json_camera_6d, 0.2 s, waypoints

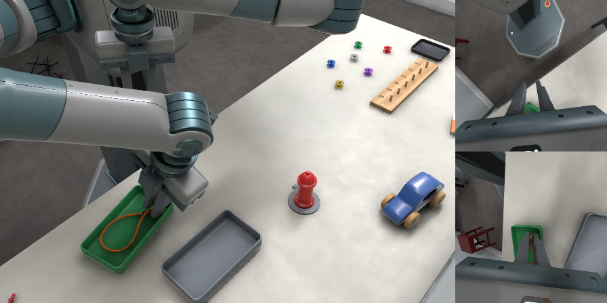R -134 99 772, -29 52 80, 69 69 -20, 11. L -168 -81 834, -7 70 71, 96 -14 23, 27. Camera 1429, -4 -69 -72
{"right": {"position": [-0.134, 0.099, 0.772], "rotation": [0.659, -0.499, 0.563, 0.693, 0.694, -0.196], "gripper": 0.011}, "left": {"position": [-0.168, -0.081, 0.834], "rotation": [-0.258, -0.697, 0.669, 0.964, -0.136, 0.230], "gripper": 0.027}}

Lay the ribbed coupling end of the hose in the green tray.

{"right": {"position": [-0.134, 0.099, 0.772], "rotation": [0.659, -0.499, 0.563, 0.693, 0.694, -0.196], "gripper": 0.000}, "left": {"position": [-0.168, -0.081, 0.834], "rotation": [-0.258, -0.698, 0.669, 0.964, -0.136, 0.230], "gripper": 0.027}}
